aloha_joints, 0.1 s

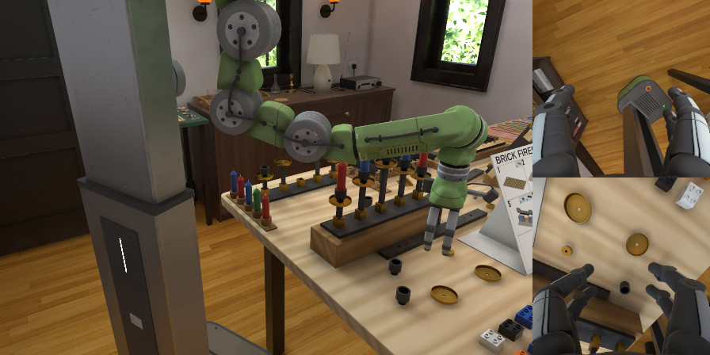R joints 69 -12 71 44 134 129 -121, 234 -600 126, 0 1 -100, -100 -9 0, 76, tips 19 -46 146, 18 46 147, -18 46 147, -18 -46 147. L joints 80 -45 65 91 57 -144 112, 128 464 128, 0 0 -100, 70 -71 0, 126, tips 18 74 147, 18 -74 147, -18 -74 147, -18 74 147. Torso joints 741. Base. Camera -593 -709 599, 75 53 -40, 57 -82 -2
[1.393, -0.787, 1.140, 1.584, 0.999, -2.520, 1.952, 1.00, 0.018, 0.074, 0.147, 0.018, -0.074, 0.147, -0.018, -0.074, 0.147, -0.018, 0.074, 0.147, 1.208, -0.216, 1.239, 0.769, 2.332, 2.257, -2.105, 0.60, 0.019, -0.046, 0.146, 0.018, 0.046, 0.147, -0.018, 0.046, 0.147, -0.018, -0.046, 0.147, 0.741, 0.000, 0.000, 0.000]

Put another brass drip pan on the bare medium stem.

[1.393, -0.786, 1.140, 1.584, 0.998, -2.519, 1.952, 1.00, 0.018, 0.074, 0.147, 0.018, -0.074, 0.147, -0.018, -0.074, 0.147, -0.018, 0.074, 0.147, 1.287, -0.137, 1.076, 0.767, 2.425, 2.100, -2.011, 0.61, 0.019, -0.046, 0.146, 0.018, 0.047, 0.147, -0.018, 0.046, 0.147, -0.018, -0.046, 0.147, 0.741, 0.000, 0.000, 0.000]
